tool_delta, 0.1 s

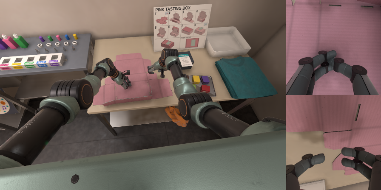R 86 698 580, -22 92 31, -97 -17 -18, 30, tips 0 -24 129, 12 23 130, -12 23 131. L -98 733 488, 43 90 7, 12 2 -99, 0, tips 0 -4 140, 12 -2 144, -12 5 137. Base. Camera 748, 0 87 49, 100 0 0

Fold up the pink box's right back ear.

R509497525500500500511t500493500i500508500m500508500 L491510509497499499501t500483488i500517491m500508499
